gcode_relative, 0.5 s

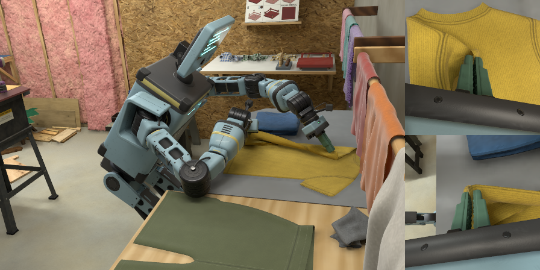R 414 2 901, -4 81 -58, 100 5 0, 5. L 746 -76 884, 60 -21 -77, -33 -94 0, 2. Base. Camera 757 -1479 1512, -32 87 -38, 95 32 -7

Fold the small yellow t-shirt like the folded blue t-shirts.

T1 G91 G1 X-2.0 Y14.5 Z1.1 A2.2 B0.1 C0.0 S6.8
T2 G91 G1 X-0.2 Y5.5 Z-2.7 A0.0 B0.0 C0.0 S5.4
M100 (base) 0.0 -0.2 0.0
